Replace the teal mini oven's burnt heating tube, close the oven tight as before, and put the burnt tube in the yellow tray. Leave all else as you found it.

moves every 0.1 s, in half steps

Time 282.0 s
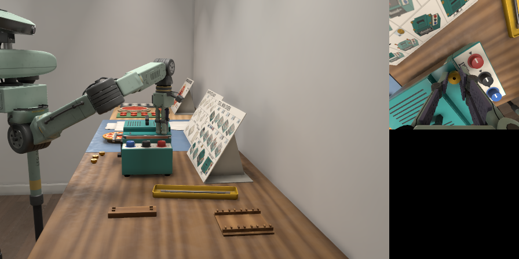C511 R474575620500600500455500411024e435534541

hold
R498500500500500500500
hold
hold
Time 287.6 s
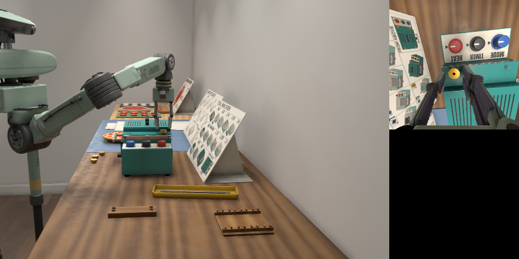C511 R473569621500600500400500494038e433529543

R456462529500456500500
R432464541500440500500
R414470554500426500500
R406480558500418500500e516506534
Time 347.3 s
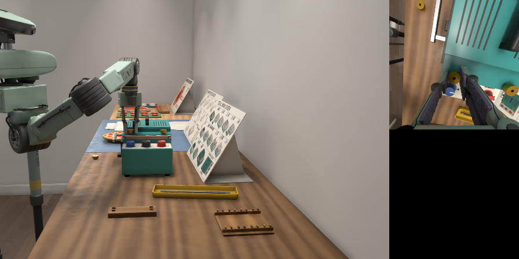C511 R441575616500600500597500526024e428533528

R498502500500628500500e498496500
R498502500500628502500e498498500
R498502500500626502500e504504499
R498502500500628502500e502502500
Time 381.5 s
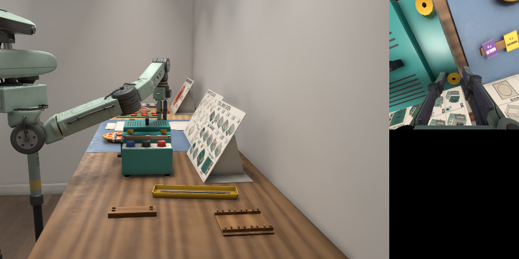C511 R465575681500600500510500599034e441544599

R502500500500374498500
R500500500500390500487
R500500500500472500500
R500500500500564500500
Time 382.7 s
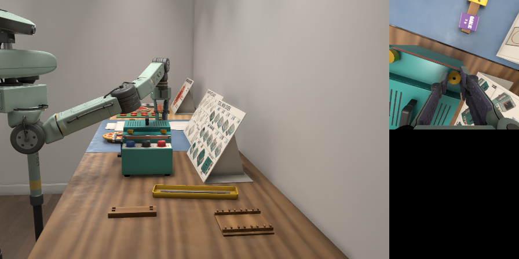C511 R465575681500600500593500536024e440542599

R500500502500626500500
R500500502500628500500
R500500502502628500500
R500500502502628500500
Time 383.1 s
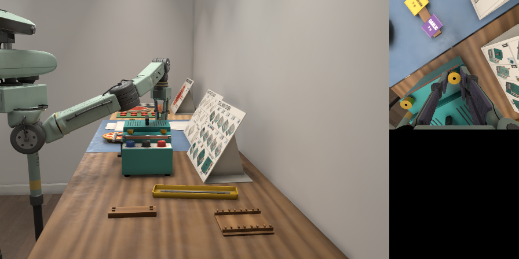C511 R465575681500600500586500450024e440540598

R500500502500628500500
R500500502500628500500
R500500502500626500500
R500500502500626500500
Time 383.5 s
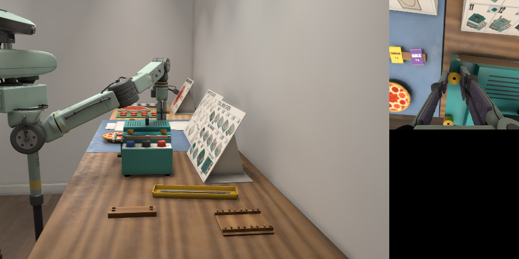C511 R465575681500600500514500401024e438537598

R500500502500626500500
R500500500500628498500
R500500500500626498500
R500500500500626500500
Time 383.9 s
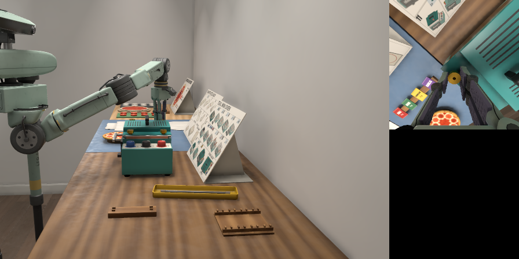C511 R465575681500600500432500426024e437534598

R500500500500630500500
R500500500500618500500
R500500500500578500500
R500500500500532500500
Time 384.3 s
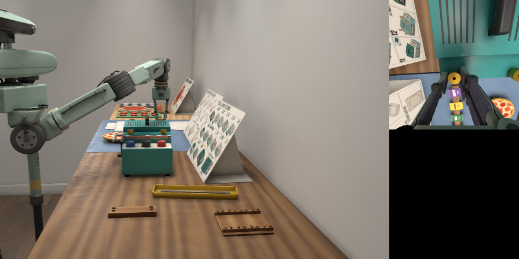C511 R466575681500600500400500495024e435531598

hold
hold
R500500502500450500510
R500500502500400500500
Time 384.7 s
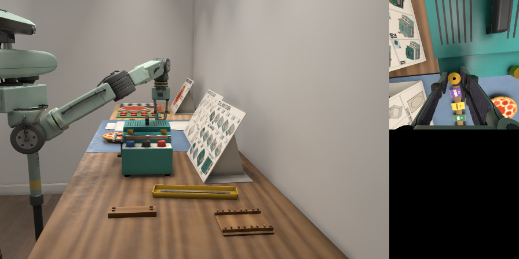C511 R466575681500600500401500487026e435531598

R500500502500374500500
R500500500500374500500
R500500500500372500500
R500500500500372500500
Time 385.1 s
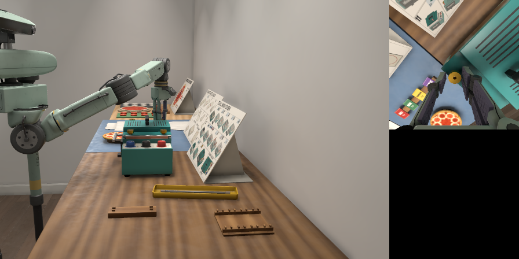C511 R465575681500600500448500415034e437535598

R500502500500374500500
R500500500500374500500
R500500500500372500500
R500500500500372500500
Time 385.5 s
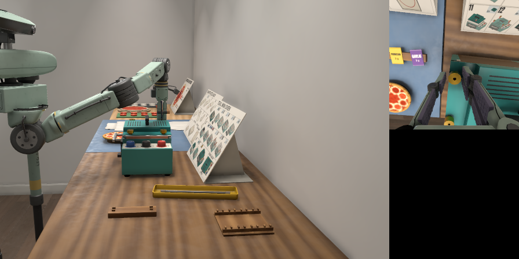C511 R466575681500600500535500406034e439538598

R498500500500374500500
R500500500500370500500
R500500500500374500500
R500500500500372500500
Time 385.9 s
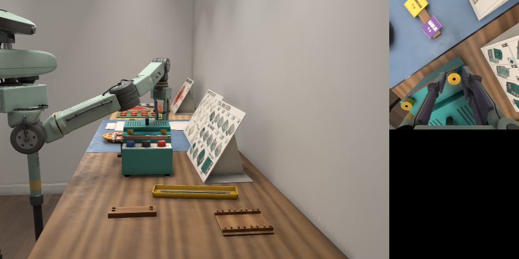C511 R466575681500600500595500469034e440540599

R498502498500374500500
R500500498500372500500
R502500500500372500500
R500500500500372500500
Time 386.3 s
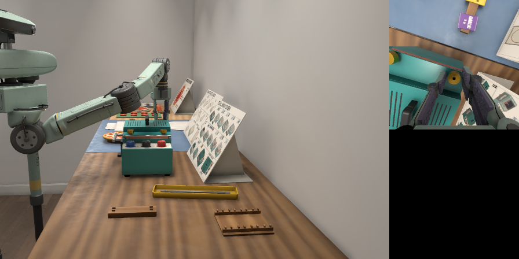C511 R465575681500600500584500554034e440543599

R500500500500372500500
R500500500500372500500
R500500500500374500500
R500500500500372498494
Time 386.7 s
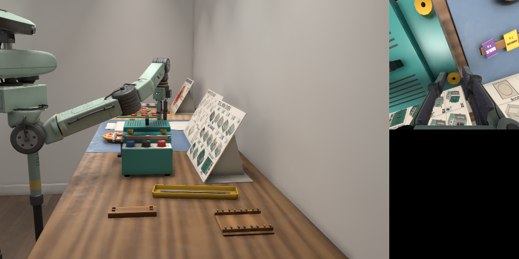C511 R465575681500600500511500599034e441544599

R500500500500370498500
R500500500498390500480
R500500500498470500500
R500500502500556500500
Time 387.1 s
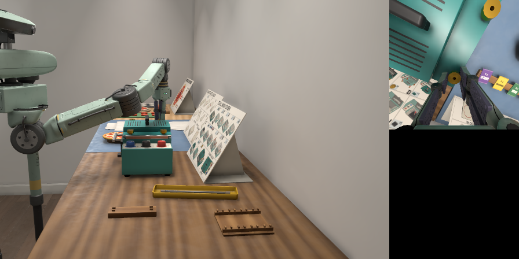C511 R466575681500600499448501585025e441545600

R500500500502606500500
R500500500502618500500
R500500502500620500500
R500500502500618500500
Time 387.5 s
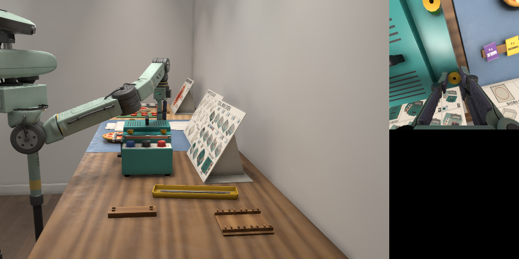C511 R465575681500600500523500597024e441544599

R500500502500618500500
R500500502500618500500e498496498
R500500502500616500500
R500500502500620498500
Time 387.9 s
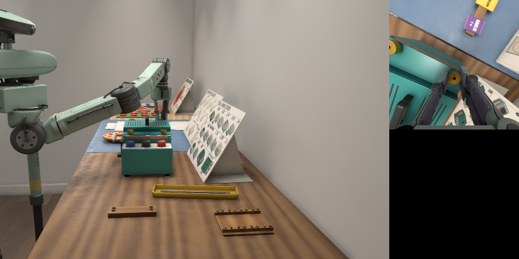C511 R465575681500600500587500549024e440543599

R500500502500620498500
R500500502500616500500
R500500502500616500500
R500500502500618500500
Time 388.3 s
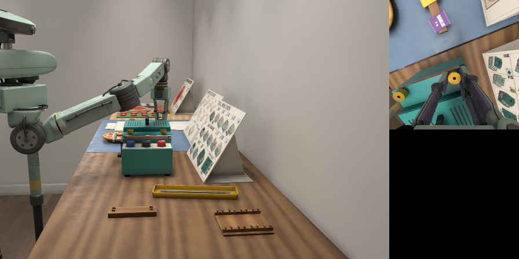C511 R465575681500600500595500468024e440540598

R500500502500618500500
R500500502500618498500
R500500502500618498500
R500500502500618500500
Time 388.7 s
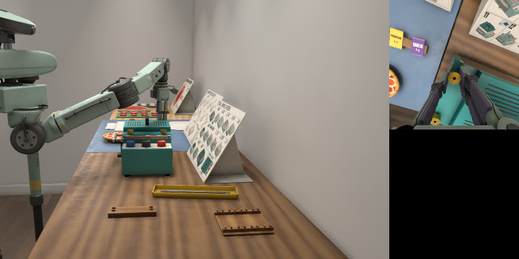C511 R465575681500600500540500409024e439538598

R502500502500618500500
R502500502500612500500
R500500502500570500500
R500500502500530500500
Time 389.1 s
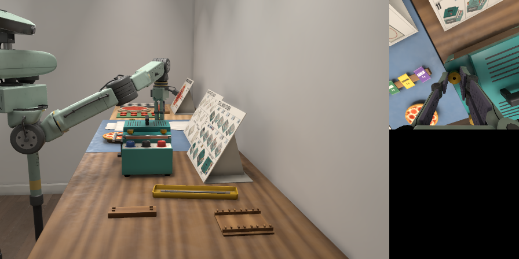C511 R465575681500600500470500405024e437535598

hold
hold
R500500500500514500500
R502502500500528500500
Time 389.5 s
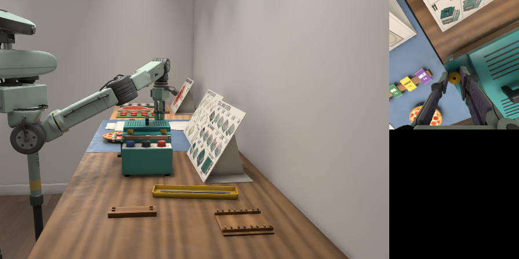C511 R465575681500600500465500407024e437535598

R502502500500534500500
R502502500500534500500
R502502500500536500500
R502502500500536500500
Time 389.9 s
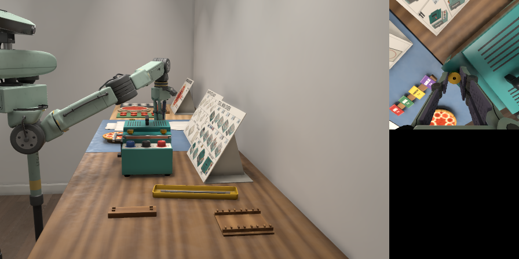C511 R465575681500600500443500418024e437534598

R502502500500536500500
R502502500500534500500
R502502500500528500500
R502502500500518500500
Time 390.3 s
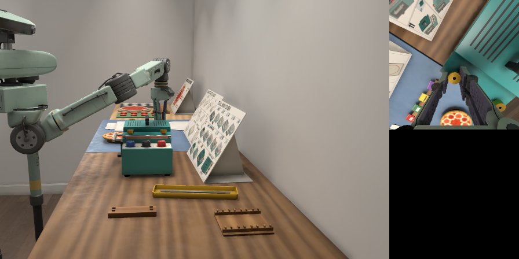C511 R465575681500600500426500433024e436533598

R500500500500496500500
hold
R500500500500494500500
hold
hold
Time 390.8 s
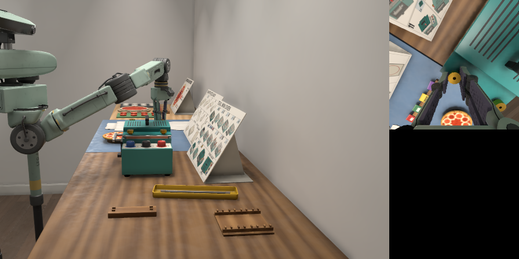C511 R465575681500600500427500432024e436533598

R500500500500506500500
R502500500500514500500
R502500500500518500500
R502500500500518500500
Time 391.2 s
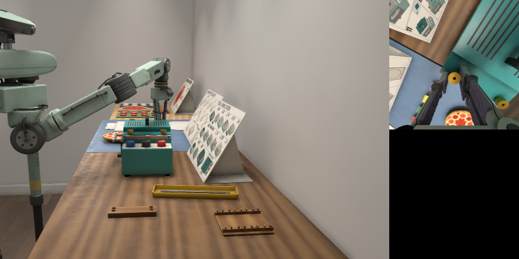C511 R466575681500600500421500438024e436533598

hold
hold
hold
R500500500500502500514
hold
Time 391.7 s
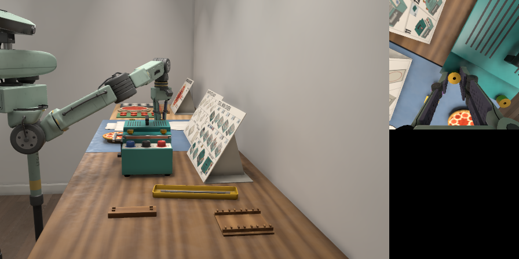C511 R466575681500600500419500441024e436533597

hold
R500500500
hold
hold
hold
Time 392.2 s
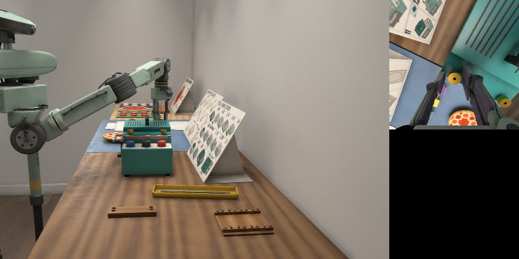C511 R466575681500600500419500441038e436533597

hold
R500480500
R498458500500500500522
R493440495
R486434486
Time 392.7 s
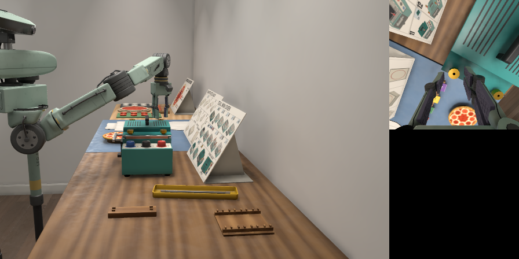C511 R465568681500600500419500441046e434530599

R473428468e493476479
R456426454e497474458
R454440453e498474452
R463458461e498480462
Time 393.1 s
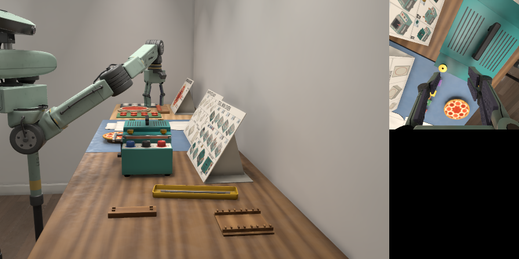C511 R458554673500600501419501441060e433524592

R478480477498502500500e501494480
hold
hold
R500500500
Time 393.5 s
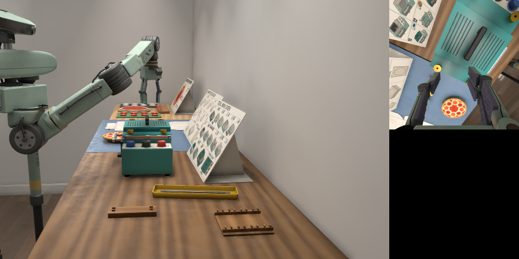C511 R455551670500600500419500442060e433524589

hold
hold
hold
hold
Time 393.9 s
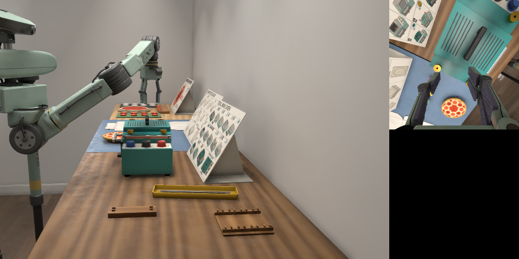C511 R455551670500600500419500442060e433524589

hold
hold
hold
hold
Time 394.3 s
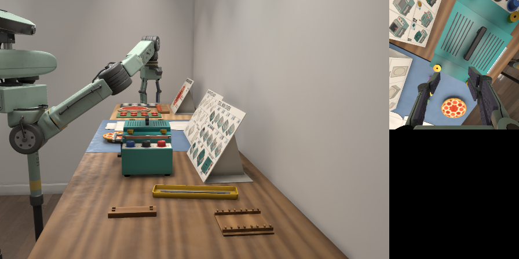C511 R455551670500600500419500442060e433524589

done
